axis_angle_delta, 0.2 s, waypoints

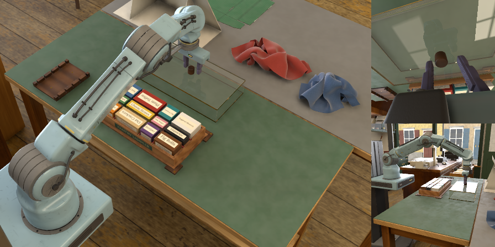R 728 40 97, 0 0 -100, 0 -100 0, 44. Base. Camera -266 -661 1219, 53 37 -76, 60 -80 3

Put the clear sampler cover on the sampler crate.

position: 0.0 -0.3 -1.0; rotation: 0.02 -0.97 -0.23 0.2
base: 0.0 0.0 0.0
